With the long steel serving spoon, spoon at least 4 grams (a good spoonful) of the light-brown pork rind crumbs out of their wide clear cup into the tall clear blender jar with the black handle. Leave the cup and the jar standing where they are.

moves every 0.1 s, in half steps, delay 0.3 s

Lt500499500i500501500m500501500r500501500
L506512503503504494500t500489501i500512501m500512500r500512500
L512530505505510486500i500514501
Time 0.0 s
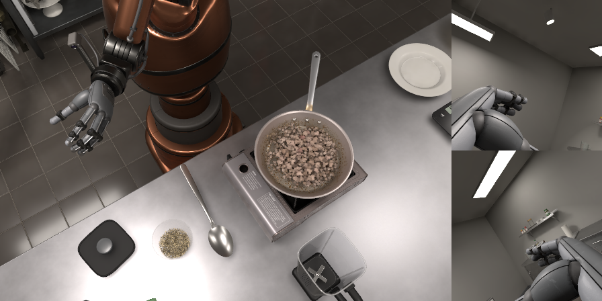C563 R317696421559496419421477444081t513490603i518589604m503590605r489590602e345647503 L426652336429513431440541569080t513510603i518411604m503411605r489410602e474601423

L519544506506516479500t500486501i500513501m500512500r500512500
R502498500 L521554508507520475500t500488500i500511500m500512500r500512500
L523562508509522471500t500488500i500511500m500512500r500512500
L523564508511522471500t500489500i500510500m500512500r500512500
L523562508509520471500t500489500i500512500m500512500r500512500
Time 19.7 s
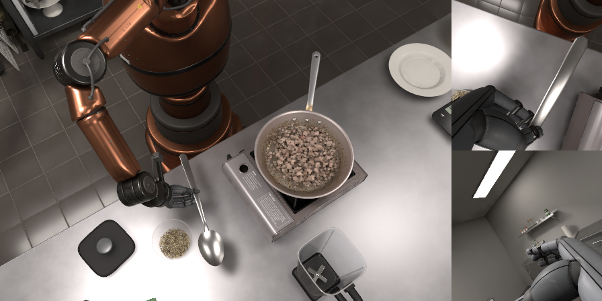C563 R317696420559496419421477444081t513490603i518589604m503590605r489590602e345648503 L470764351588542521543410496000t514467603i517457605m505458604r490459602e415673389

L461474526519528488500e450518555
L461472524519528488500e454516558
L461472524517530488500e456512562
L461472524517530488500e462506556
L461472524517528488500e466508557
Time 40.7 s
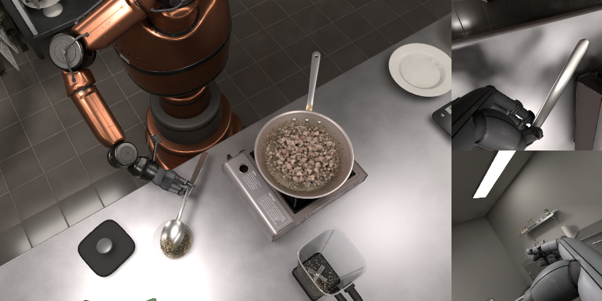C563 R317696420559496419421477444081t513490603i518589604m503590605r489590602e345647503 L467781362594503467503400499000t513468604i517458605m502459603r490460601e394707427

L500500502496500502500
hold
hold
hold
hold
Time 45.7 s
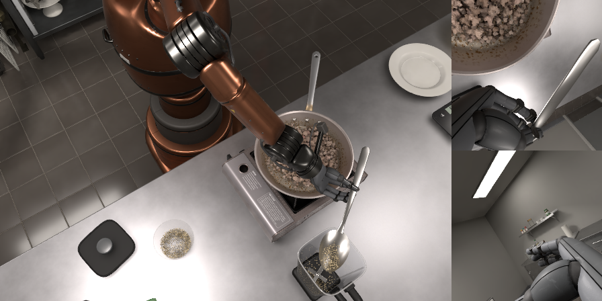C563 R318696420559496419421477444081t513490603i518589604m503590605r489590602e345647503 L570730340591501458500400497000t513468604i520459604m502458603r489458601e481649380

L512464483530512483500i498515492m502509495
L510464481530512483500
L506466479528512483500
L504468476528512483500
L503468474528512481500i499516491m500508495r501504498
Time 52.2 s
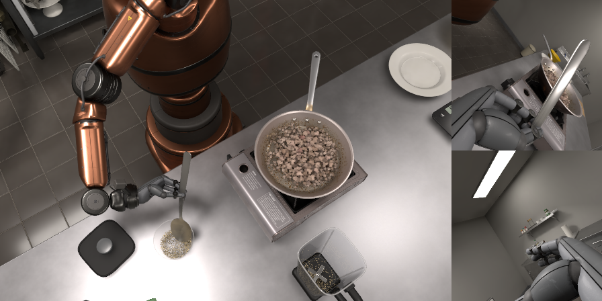C563 R317696420559496419421477444081t513490603i518589604m503590605r489590602e345647503 L465750345595500467470457415000t514468604i519458605m504459603r490459600e411713406

L504532521473494509500e483488512
L500532520471494509500i497517491m500508495e483486510
L500534518471494507500e487490509
L500534516473494507500e489492507
L499536512473494507500e494494503
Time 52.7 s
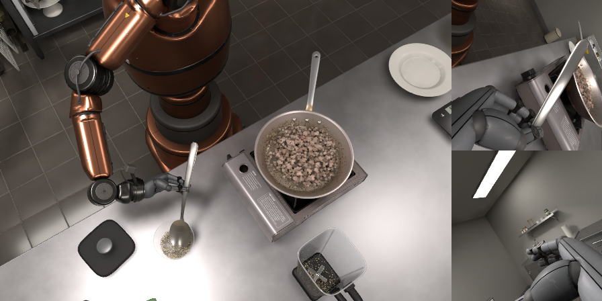C563 R317696420559496419421477444081t513490603i518589604m503590605r489590602e345647503 L466758352596500473480434427000t514467603i519457605m504459603r490460600e406712411

L497536508471494507500e495500506
L495528508471494507500e493498505
L495522510471494507500e489492509
L495518514473494507500e487492513
L496518516471494505500e486494517
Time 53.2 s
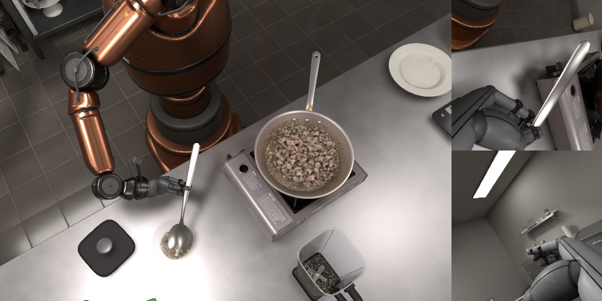C563 R317696420559496419421477444081t513490603i518589604m503590605r489590602e345647503 L466768355598499479488416447000t513467603i518457605m503459602r490460600e403711413

L496518516471494505500e486494517
L495518514471494505500e488498517
L493520513471492505500e488498519
L493520511469492505500e490498515
L493522511467494505500e490498515
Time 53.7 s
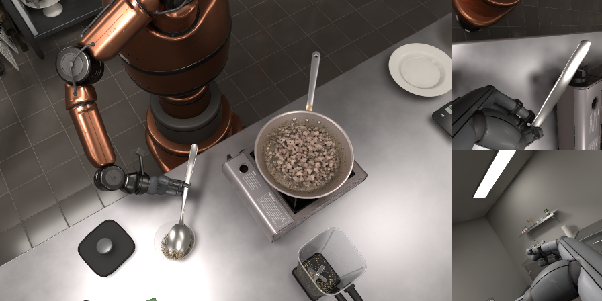C563 R317696420559496419421477444081t513490603i518589604m503590605r489590602e345647503 L464773359599500484495405470000t513467603i518458605m503459603r490459601e400709416

L493524511465494505500e490500519
L495522510465496505500e491510525
L497516506468498503500e493512525
L499512506474500501500i498517491m502509494r500502499e494506519
L502508504480500502500
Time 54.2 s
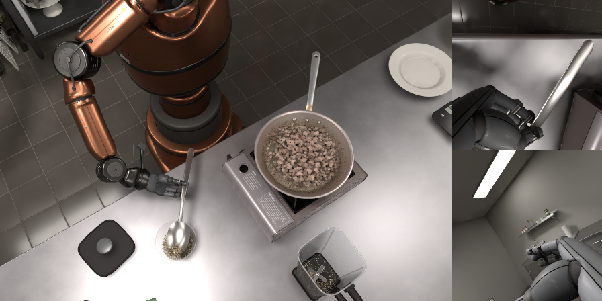C563 R317696420559496419421477444081t513490603i518589604m503590605r489590602e345647503 L462780362600500491500400500000t513467603i518458605m502458603r490459601e397709421

L502502502488500503500
hold
L500500500
L500500500
hold
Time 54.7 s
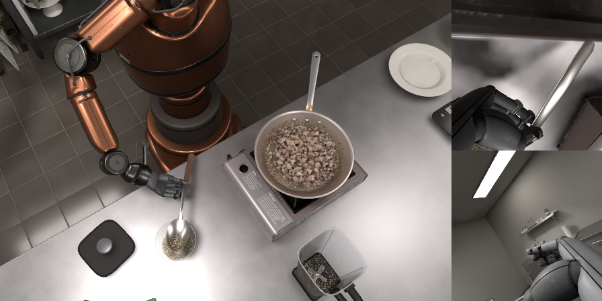C563 R317696420559496419421477444081t513490603i518589604m503590605r489590602e345647503 L462782363600500491501402518000t513467603i518458605m502458602r489458601e396711426

hold
hold
hold
hold
L502476500
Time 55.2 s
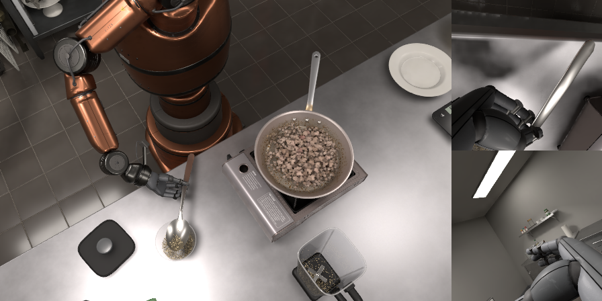C563 R317696420559496419421477444081t513490603i518589604m503590605r489590602e345647503 L462782363600500491502402518000t513467603i518458605m502458602r489458601e396711426

L504452500
L504430500
L506416499498500498500
L506408499
L508406499e478428500
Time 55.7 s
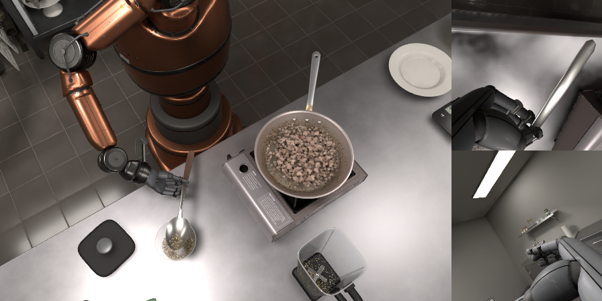C563 R317696420559496419421477444081t513490603i518589604m503590605r489590602e345647503 L463776363600500491502402518000t513467603i518458604m502458602r489458601e394707426

L517406496500502500500e482424494
L527408495
L541416492500504500500
L556424488500504500500
L570440485500506500500e514454461
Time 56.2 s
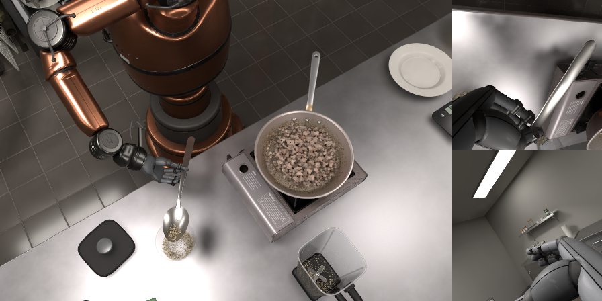C563 R317696420559496419421477444081t513490603i518589604m503590605r489590602e345648503 L465753362600500491501402518000t513467603i518458605m502458602r489458601e388689427

L578454484500508498500e521464452
L586466483500508498500e532458439
L590476481500508500500e546454426
L592484481500508500500e556452423
L593486479500508500500e566452422
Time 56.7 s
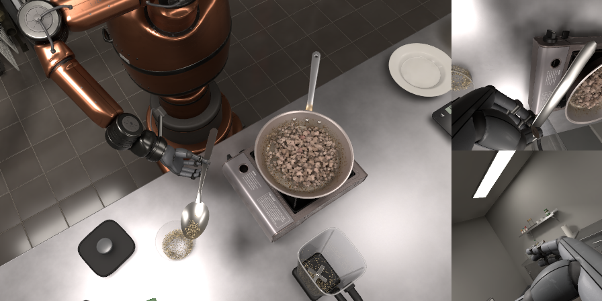C563 R317695420559496419421477443081t513490603i518589604m503590605r489590602e345647503 L483734358599499485502402517000t513467603i518458605m502458602r489458601e390675418

L593488479500508500500
L592492481500508500500
L592496481500508500500
L593498479500508502500e613452437
L592502481500508502500e620454446
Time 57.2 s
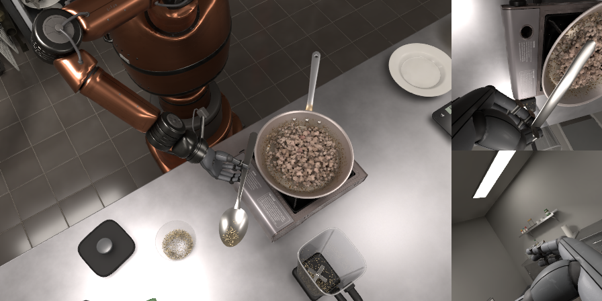C563 R317696420559496419421477444081t513490603i518589604m503590605r489590602e345647503 L508730353598499478503401517000t513467603i518458605m502458602r489458601e407662398

L592502481500508500500e625460456
L594504481502508500500e626468467
L592504481502508500500e627474477
L592504481500508502500e626476489
L593504479500510502500e629480499
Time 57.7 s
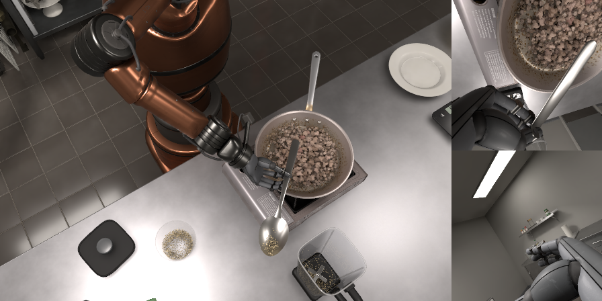C563 R317696420559496419421477444081t513490603i518589604m503590605r489590602e345647503 L533731347596500471504401515000t513467603i518458605m502458602r489458601e436651382

L590506481500510500500e624490507
L588502483500508500500e613496513
L580502486500506502500e597502516
L566502487500506502500e579502518
L537502494e547502513
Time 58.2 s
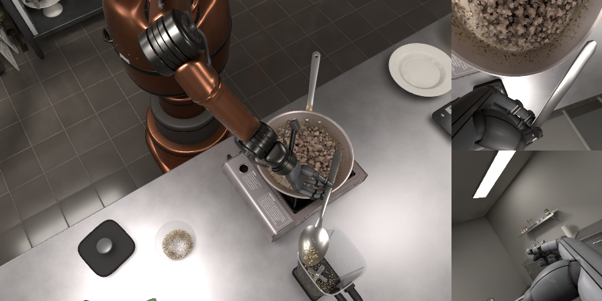C563 R318696420559496419421477443081t513490603i518589604m503590605r489590602e345647503 L558732342593500464505401514000t513467603i518458604m502458602r489458601e470646379

L512500499e518500506
Le502500500
hold
Lt503471484m502510493
hold
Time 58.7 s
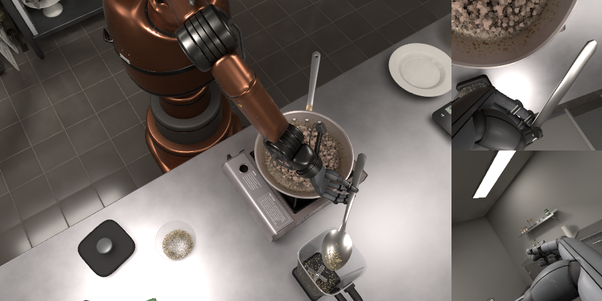C563 R318696420559496419421477444081t513490603i518589604m503590605r489590602e345648503 L570733339592501461507401513000t513467603i518458604m502458602r489458601e486647382

L502496502502500498500
L502488502513500495500m501509494e486502495
L504480500521502492500e471506489
L506474497527504489500e457514484
L511468495531508487500e450522481
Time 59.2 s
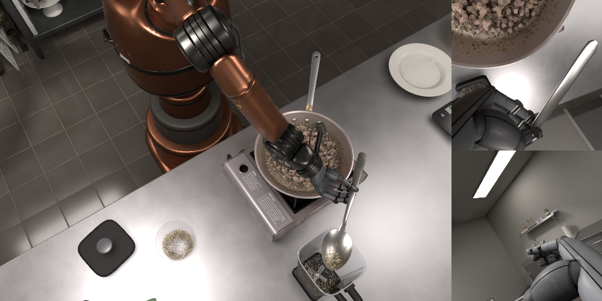C563 R318696420559496419421477444081t513490603i518589604m503590605r489590602e345647503 L570732340592501461505401511000t513467603i518458604m504458602r489458601e486647382

L513464491530510485500e449526483
L513462487530512485500
L510464483530512485500
L508466481530512483500
L506466477528512481500
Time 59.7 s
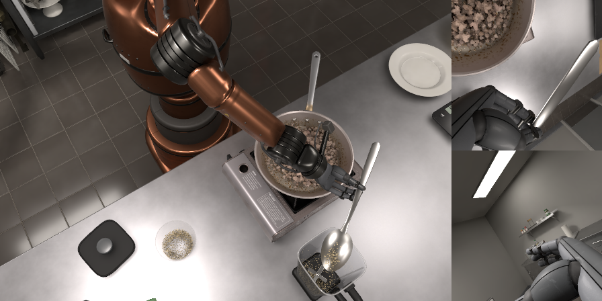C563 R317696420559496419421477444081t513490603i518589604m503590605r489590602e345647503 L572724338589501455494401485000t512467603i518458604m503458602r489458601e475651378

L504466476528512481500
L501468474528512481500
L499470472526512481500
L497472470526512481500
L493472469526512479500
